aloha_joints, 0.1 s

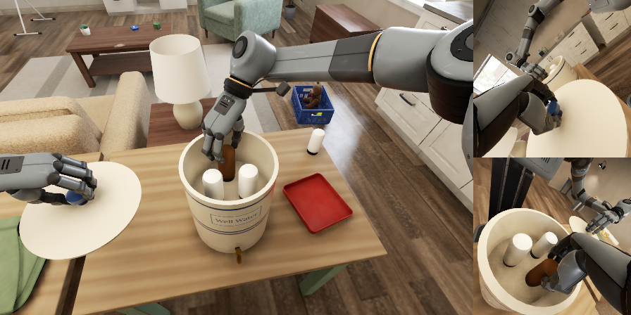R joints 102 32 -112 67 -21 75 69, 503 55 271, 0 0 -100, -79 62 0, 39, tips 17 19 124, 26 74 124, 6 75 124, -13 40 66. L joints -29 51 36 116 -67 85 107, 344 334 290, 19 -25 -95, -34 89 -30, 25, tips 17 -27 123, 25 -68 125, 6 -68 125, -14 -62 121. Torso joints 647. Camera 129 6 679, 65 4 -76, 7 -100 0
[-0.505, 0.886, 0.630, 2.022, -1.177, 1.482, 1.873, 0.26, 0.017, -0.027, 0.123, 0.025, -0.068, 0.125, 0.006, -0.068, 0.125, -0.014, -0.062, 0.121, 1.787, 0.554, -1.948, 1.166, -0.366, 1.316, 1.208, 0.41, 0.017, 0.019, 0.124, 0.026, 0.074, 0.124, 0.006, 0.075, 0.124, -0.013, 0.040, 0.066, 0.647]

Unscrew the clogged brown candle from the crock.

[-0.506, 0.887, 0.637, 2.024, -1.172, 1.485, 1.876, 0.10, 0.020, -0.054, 0.114, 0.023, -0.047, 0.118, 0.006, -0.056, 0.120, -0.014, -0.062, 0.121, 1.782, 0.434, -1.944, 1.006, -0.418, 1.530, 0.978, 0.22, 0.020, 0.049, 0.115, 0.025, 0.061, 0.121, 0.006, 0.062, 0.119, -0.013, 0.040, 0.063, 0.647]
